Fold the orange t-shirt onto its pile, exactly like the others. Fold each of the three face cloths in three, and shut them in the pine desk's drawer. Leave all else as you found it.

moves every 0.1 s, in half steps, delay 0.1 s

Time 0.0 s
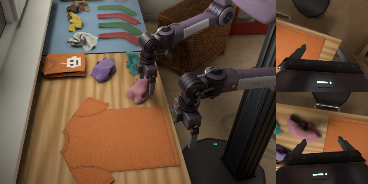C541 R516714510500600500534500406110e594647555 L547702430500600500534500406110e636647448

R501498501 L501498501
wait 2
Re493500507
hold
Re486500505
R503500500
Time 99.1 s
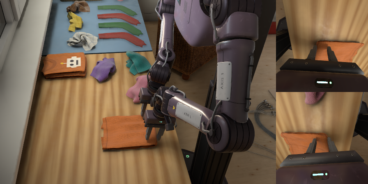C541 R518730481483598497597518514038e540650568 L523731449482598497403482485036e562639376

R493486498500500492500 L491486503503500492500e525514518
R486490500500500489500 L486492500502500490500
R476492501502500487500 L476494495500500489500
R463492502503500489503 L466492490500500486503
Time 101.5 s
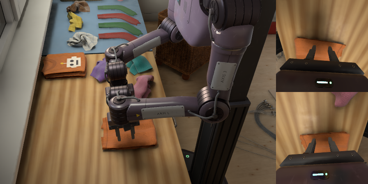C541 R489726480512599502598488515043e541657532 L495726444512599502402512485042e561658425

R451504491502500487500 L449502493502500487500e440494532
R451504491503500489500 L451504494500500489500e440490515
R453504494503500489500 L453504494500500489500e439490502
R459504494500500489500 L459504494500500489500e439486497
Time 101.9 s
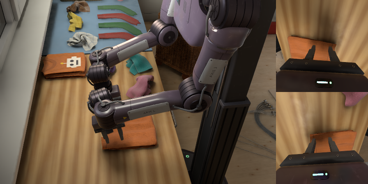C541 R480727478521598504597479514043e533655524 L485728443521598503403521485045e552656430

R465506495500500489500 L465504495500500489500
R475506496502500487500 L475506496500500489500
R483506499503500489500 L484508498502500490500
R493506501502500493500 L493508498502500490500
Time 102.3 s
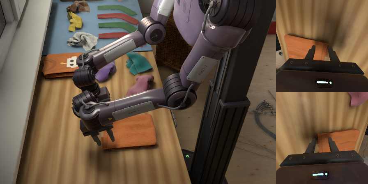C541 R472729477531595505594469514043e520651520 L477729442530595504406531486045e539653429

R501508501500500494500 L501506499502500493500
R504510502500500494500 L503508500500500494500
R503512500502500493500 L504512502500500494500
R501512501502500493500 L501512501502500493500
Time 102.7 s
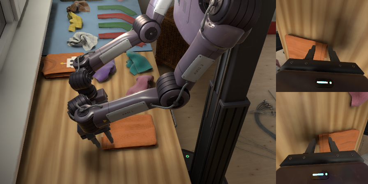C541 R472732477536593506592464514043e515648519 L477732442536593505408536486045e534651428

R501514501500500494500 L501514501502500493500
R503516500500500494500 L501514501500500494500
R503514500500502494500 L504514502502500496500
R504506502 L504508499
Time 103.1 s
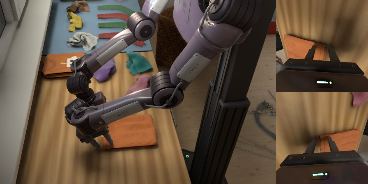C541 R472735477541591506590459514043e510645518 L477735442541591506410541486045e529648426

R503500503500500500500 L504502499500500500500
L503498500
hold
R503498500
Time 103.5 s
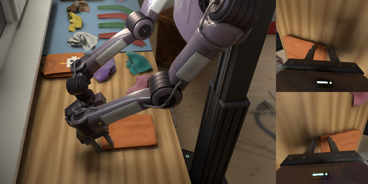C541 R472736477541591506590458513043e508645518 L477736442541591506410542487045e528648425

hold
hold
R503496500
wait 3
R510498505 L507498502
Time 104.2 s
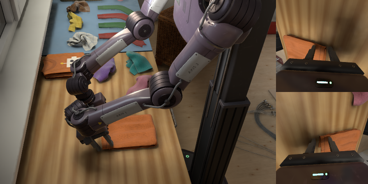C541 R472736477541591506590458513043e508645518 L477736442541591506410542487045e528648425

R517500506 L511498500501500499500
R520500506500500497500 L517496501
R518498505 L521496502
R517498503500500500500 L518498505
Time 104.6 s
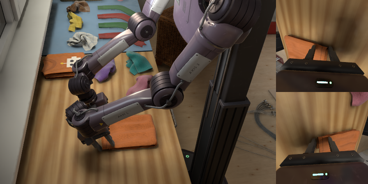C541 R474736478542591506590458513043e510646518 L479736441542591507410542487045e529649426

R513498502500500500493 L511498503499500499492
L504500502
R500500500500500500490 L500500500500502500485
R497500500500500500493 L497500500
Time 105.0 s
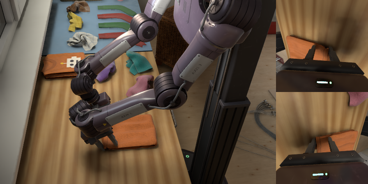C541 R477736478542590506589457513037e512647518 L481736442543590506411543487045e531650426

R496500501500500500490 L497500500500500500484
R497500500 L499500499
R497500500499500501492 L497500500500500500492
R499500501 L497500500
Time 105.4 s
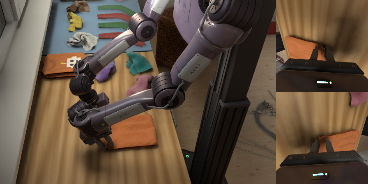C541 R475737478542590506589457513023e511646518 L480737442543590506411543487023e530649426

R497500503500500500492 L497500500499500501492
R496502501500500500492 L496502498499500501492
R496502498501500501495 L496502498
R497500500 L499500499
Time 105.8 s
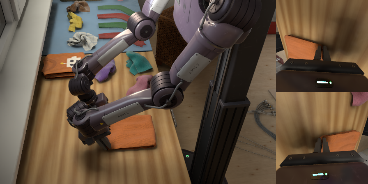C541 R474737478542590506589457513005e510645518 L479737442542590506410543487007e528648425

L500498500
hold
hold
hold
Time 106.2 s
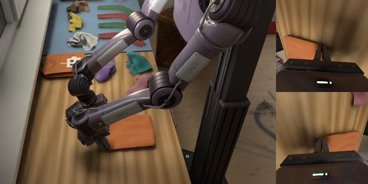C541 R474738478542591507590458513003e509645518 L478737441542590505411543487007e527648425

Le503502503
Le514508509
Le521512513
Le522510515
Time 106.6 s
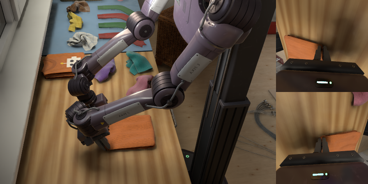C541 R474738478542591507590458513003e509645518 L478737441542590506411543487007e529649426

Le519508512
Le515506510
Le514506509
Le512506507
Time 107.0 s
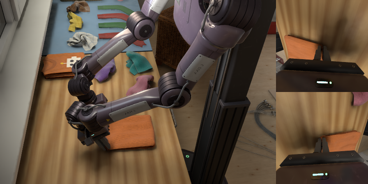C541 R474738478542591507590458513003e509645518 L478737441542590506411543487007e536652430

Re483490499
Re468478498
Re459470497
R503498500e458468493
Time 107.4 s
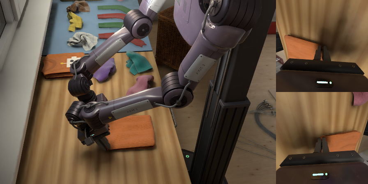C541 R474738478542591507590458513003e504642518 L478737441542590506410543487007e537652430

Re462466489
Re465464483
Re467464479
Re471464475
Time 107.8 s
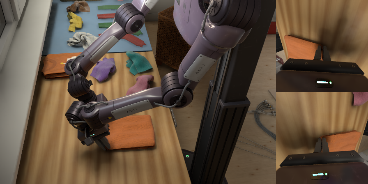C541 R474738478542591507590458513003e498637516 L478737441542590505410543487007e537652430

R504498502499500499500e477462470
R499494501499500501500e482466473 L503496500501500501500
R499480501500502506500e493494504 L504484502501500504500
R508470503498502507500e500522547 L507472502500498506500
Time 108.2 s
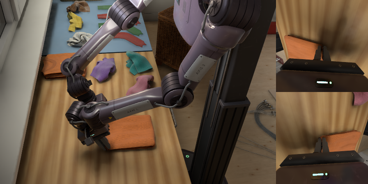C541 R473737477541591506590459513003e494630511 L478737441542591506410542487007e537652430

R520466506498500504500e507532562 L508466503498498507500
R513464502497500506500e503518550 L510468502498500507500
R495470489495500510500e481486529 L508478500500500506500
R499480490e460462516 L506486500500500503500
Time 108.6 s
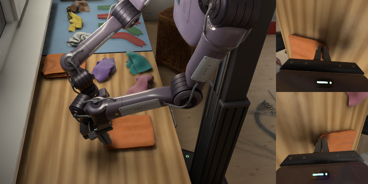C541 R474730477536593504592464513003e495636523 L480730442537593506408537487007e545655432

R514490509501500499500e457458513 L506490500500500503500
R518492516e473474515 L506488500
R512488510 L507486502
R510482505500500503500 L510484502498500504500
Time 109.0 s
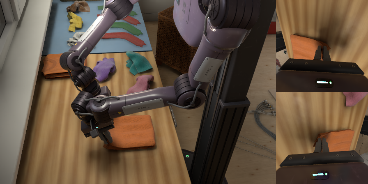C541 R476728478535594505593465513003e488629528 L481728442535593506408536486007e548655433

R514474503500500508500e491490531 L513474502500500508500
R520464503500500511500e484482545 L518464502498500510500
R525460504497500511500e483478546 L525460504497500511500e549506503
R530460505497500511500e486478543 L530460505498500513500
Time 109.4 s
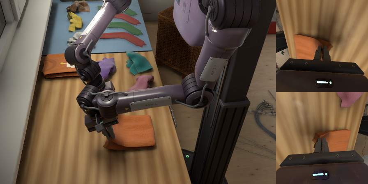C541 R479722479529596504595471513003e486627536 L484722442529596505405530486007e554656435

R532458505498500513500e488476536 L532460505498500513500
R535460505500500511500e486474529 L535462505498500513500
R538462505500500511500e485470525 L537464504498500513500
R539464504498500513500e487470521 L539466504497500511500
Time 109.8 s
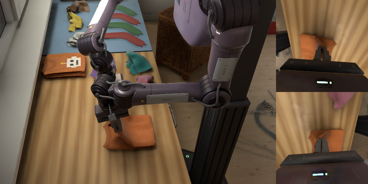C541 R486713480520598502597480514003e483621545 L491713443519598503403519486007e568657435

R539468504497500511500e487470515 L539468504498500510500
R539470507498500510500e487472509 L541470506500500508500
R541470506500500508500e487474501 L542472507500500508500
R544472506500500508500e485470495 L545472507498500510500
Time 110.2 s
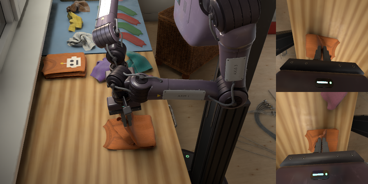C541 R496705481511599501598489514003e479614549 L500705445510599502402511486007e583655434

R547474506500500508500e486472491 L549474506497500508500
R549474506498500507500e488472487 L549476506498500507500
R549478506498498507500e486470480 L549480506500500508500
R548484507500498508500e487474471 L549484506500500508500
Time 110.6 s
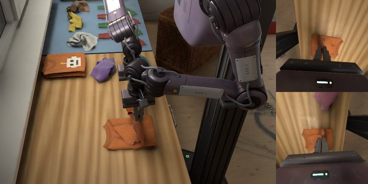C541 R504700482505600500599495514003e477609548 L509701446504600501401505485007e593652430

R548488507500500508500e488478467 L548490507500500506500
R547494506e493486469 L546494509498500504500
R544498506500500503500e498500474 L545498507500500503500
R545500507e502510479 L544500506
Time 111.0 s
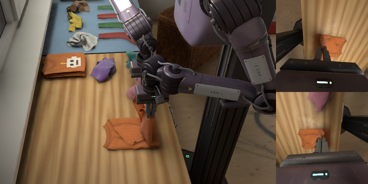C541 R514699484501600500599499514003e474604541 L520699447500600500401500485007e603647420

R544502508 L544502508
R544502508 L544502508
R544504506 L542504507
R544506506e512532486 L541508506
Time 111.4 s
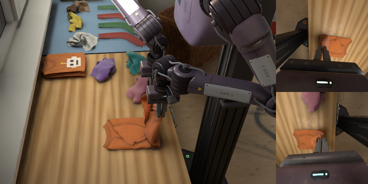C541 R524699485500600500599500514003e475607537 L529699449500600501401500485007e608642411

R542508507 L541510506
R535508505 L534510507
R520506503 L518504505
hold
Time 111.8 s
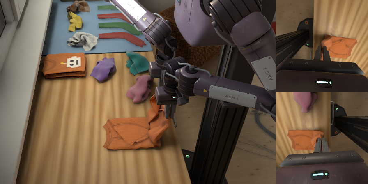C541 R532701486500600500599500514003e478613533 L537701450500600501401500485007e608638399

L503500503
hold
hold
hold
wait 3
